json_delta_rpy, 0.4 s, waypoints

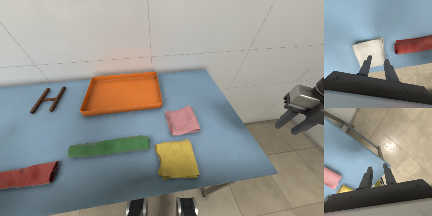R 318 -370 131, 0 0 -100, -52 -85 0, 30. L 182 684 94, 0 -5 -100, -24 -97 4, 35. Base. Head 0 49. Camera 118 0 442, 66 0 -75, 0 -100 0

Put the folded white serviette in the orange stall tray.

{"right": {"position": {"x": 0.0, "y": 0.0, "z": -0.3}}, "left": {"position": {"x": -16.5, "y": 54.8, "z": -17.0}, "rotation": {"roll": -0.7, "pitch": 0.7, "yaw": 15.5}}, "base": {"forward": -0.1, "left": 0.0, "turn_left": 0.0}, "head": {"pan": -0.1, "tilt": 0.0}}
